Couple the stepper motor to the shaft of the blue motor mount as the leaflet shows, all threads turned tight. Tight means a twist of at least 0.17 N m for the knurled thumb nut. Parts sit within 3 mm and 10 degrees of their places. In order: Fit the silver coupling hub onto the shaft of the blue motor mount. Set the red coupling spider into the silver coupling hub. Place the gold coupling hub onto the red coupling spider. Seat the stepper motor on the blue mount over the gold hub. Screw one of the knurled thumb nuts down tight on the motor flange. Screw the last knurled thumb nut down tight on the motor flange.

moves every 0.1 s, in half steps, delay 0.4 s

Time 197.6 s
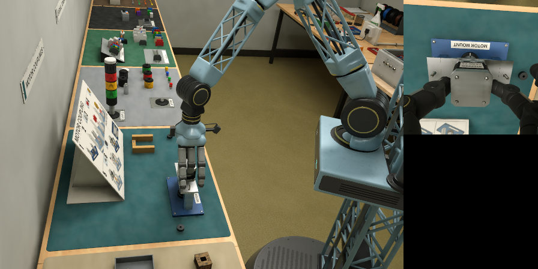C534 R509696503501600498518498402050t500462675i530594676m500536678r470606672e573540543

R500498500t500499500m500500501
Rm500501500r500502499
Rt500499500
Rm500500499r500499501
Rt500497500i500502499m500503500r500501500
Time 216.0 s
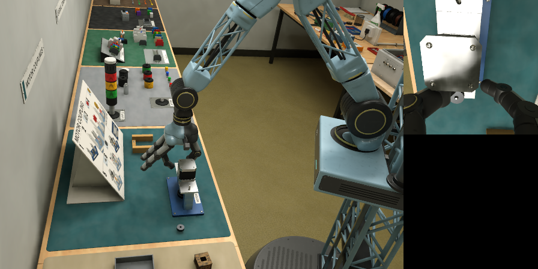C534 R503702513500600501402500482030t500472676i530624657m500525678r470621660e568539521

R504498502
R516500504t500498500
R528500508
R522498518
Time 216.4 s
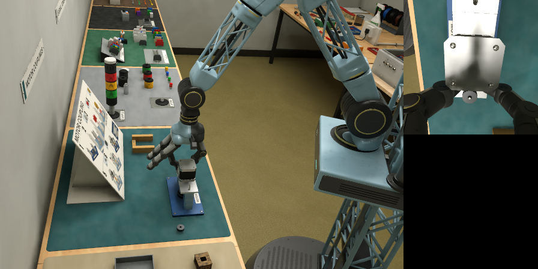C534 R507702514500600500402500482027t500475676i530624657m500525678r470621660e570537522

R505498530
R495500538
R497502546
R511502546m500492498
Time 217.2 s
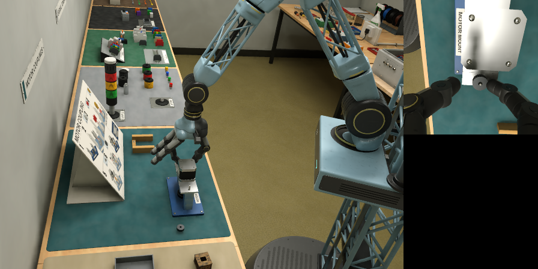C534 R509701522499600500402499482039t500472676i530624657m500535680r470621660e573536526

R479500468m500502501
R505498464m500504501
R501500456
R489502454t500506499
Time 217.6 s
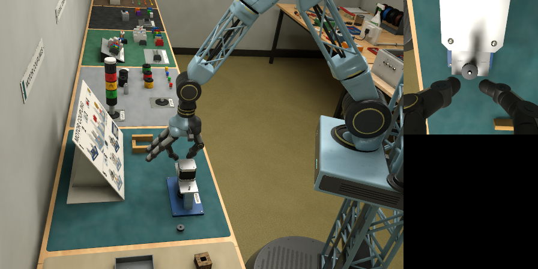C534 R502702524500600500402500482026t500472676i530624657m500522677r470621660e570539529

R487500460t500510498
R522500482t500512498
R560498507t500511498
R558496527t500505499
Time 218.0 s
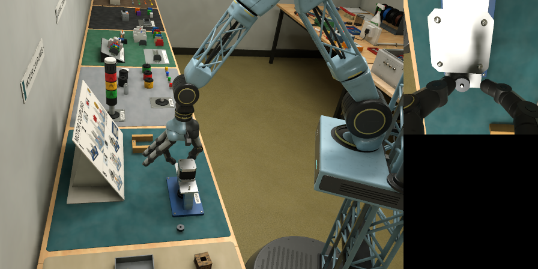C534 R502702517501600501402501482037t500464677i530624657m500525678r470621660e568539525

R525498534t500499500
R501502538
R501502542t500497501m500498500
R511502546m500495500
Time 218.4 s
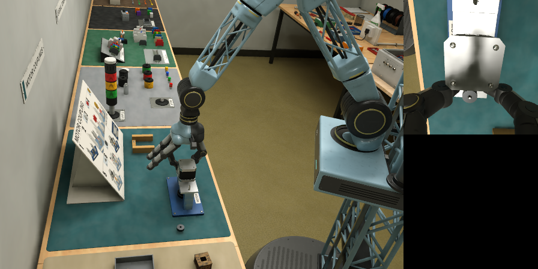C534 R509702515500600500402500482027t500475675i530624657m500525678r470621660e570537522

R511504538m500490499
R476504518t500499500m500488498
R442504495m500489498
R446504477m500497499
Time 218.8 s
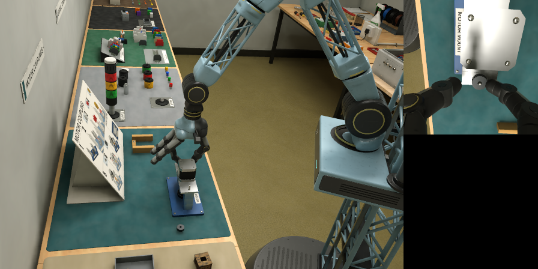C534 R509701522499600500402499482037t500473676i530624657m500534679r470621660e573536526

R477502466m500502500
R501498464
R499498458
R489502454t500505499
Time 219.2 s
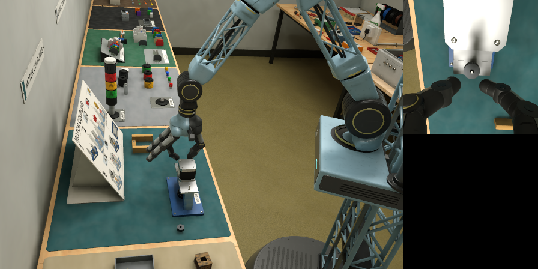C534 R505702525500600500402500482028t500473676i530624657m500523678r470621660e570538529

R489502460t500508498
R522502482t500510498
R558498507t500509498
R556496525t500504499
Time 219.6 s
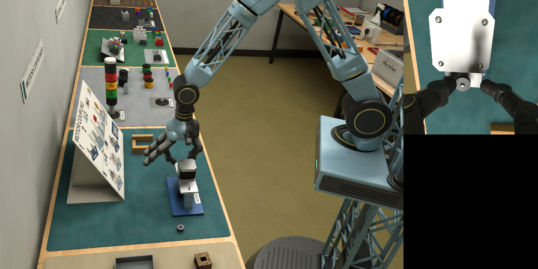C534 R502702517501600501402501482036t500466677i530624657m500525678r470621660e569539525

R525498534t500499500
R501502536
R499502542
R509502546
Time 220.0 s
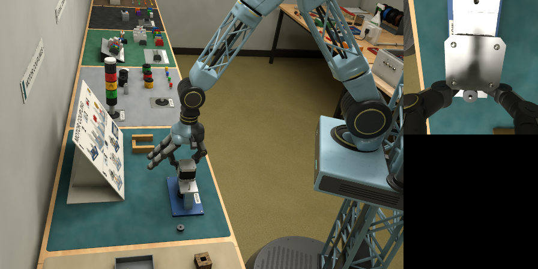C534 R509702515500600500402500482028t500474675i530624657m500525678r470621660e570537522

R511504542m500491499
R478506520m500489499
R442504495m500490499
R444504475m500497500
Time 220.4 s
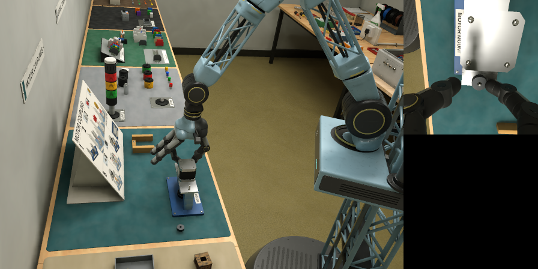C534 R509701521499600500402499481037t500473675i530624657m500533679r470621660e573536526

R475502466m500501500
R501498464m500503500
R501500456
R491502452t500503500
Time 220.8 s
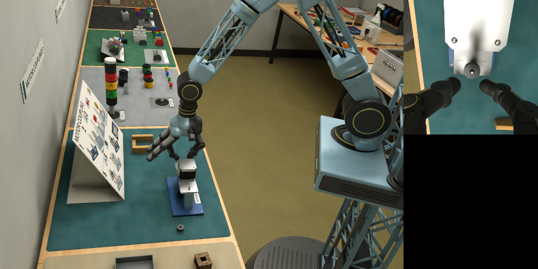C534 R503702524500600500402500482027t500473675i530624657m500523678r470621660e570538529

R487504456t500506500
R510502476t500509499
R536500501498498502500t500509499
R536496521498484500500t500504499
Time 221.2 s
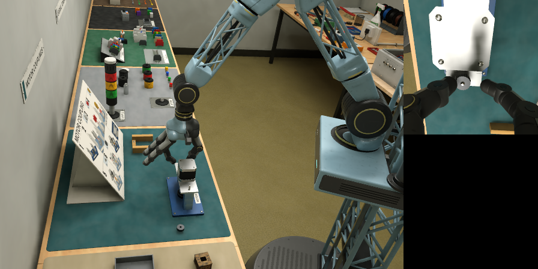C534 R502702518501600501402501482035t500467676i530624657m500525678r470621660e569539525

R515498530500470500500t500500499
R496500528500456500500t500498500
R494500520500448500500
R496498512498450502500
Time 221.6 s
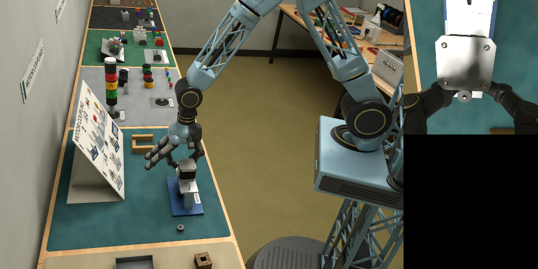C534 R506702514500600500402500481029t500474676i530624657m500525678r470621660e569538522

R500500504496458504500
R502500500496476504500
R502500502498490502500
R500500500
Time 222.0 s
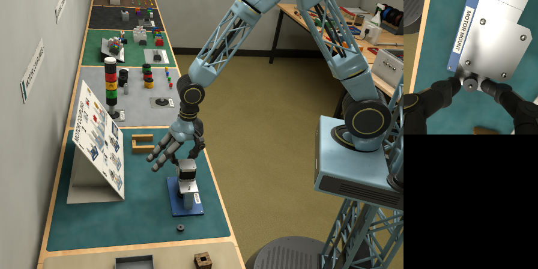C534 R506702519500600500411500455029t500473676i530624657m500525678r470621660e571538529

hold
Rt500501500m500498500r500504497
R500500500t500505500m500495500
R500502500t500508500m500491500
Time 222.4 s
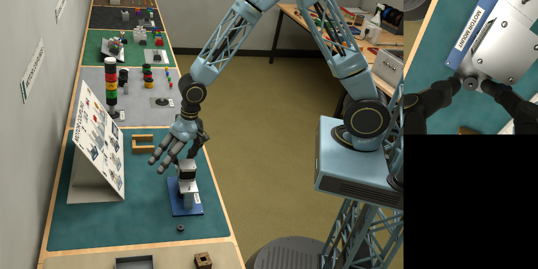C534 R506702519498600498422497438030t500473676i530624657m500525678r470621660e572538534

Rm500493500
Rt500507498i500498502m500489496r500498502
Rt500516493i500494505m500475488r500494505
R500502500500504500500t500525488i500493506m500462479r500493506
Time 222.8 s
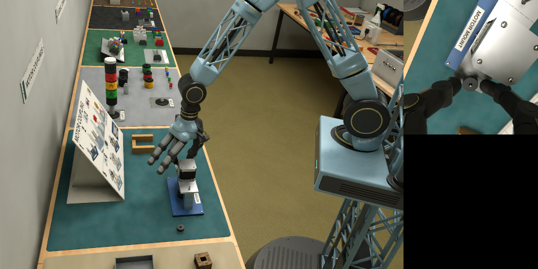C534 R506702519498600498422498438025t500475676i530624657m500523678r470624658e572538534

R500502500500516500500i500492506m500464481r500493506
R502508502500530500500t500518492i500492506m500474488r500492506
R502510502500538500500i500492506m500473486r500492506
R502512502500540498500t500514494i500492505m500472486
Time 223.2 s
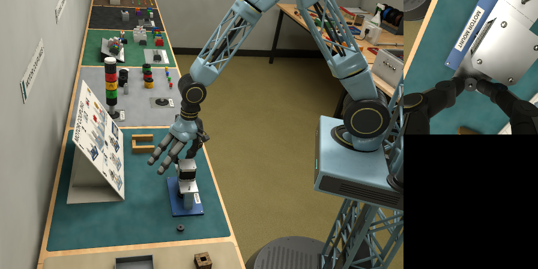C534 R506702519498600498422498438015t500479675i530621660m500517676r470621660e572538534

R502512502502540498500i500492505m500471485r500493504
R502512502502540500500t500515493i500492505m500470484
R504512502500542500500t500516493i500492505m500469484r500494503
R504512504500542500500t500517492i500492505m500468483r500493504
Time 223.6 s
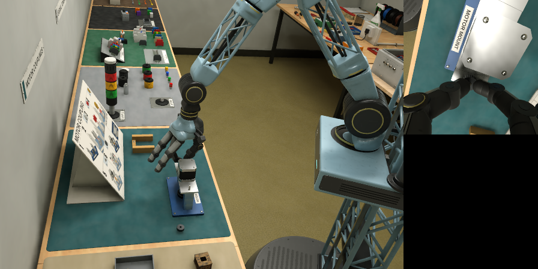C534 R505701519497600499411497455003t500487672i530612667m500513675r470612667e572537531

R504512504500540498500i500494503m500467482r500492504
R504512504502538498500t500518491i500496502m500466481r500492504
R504512504500526500500
Ri500497501r500496502
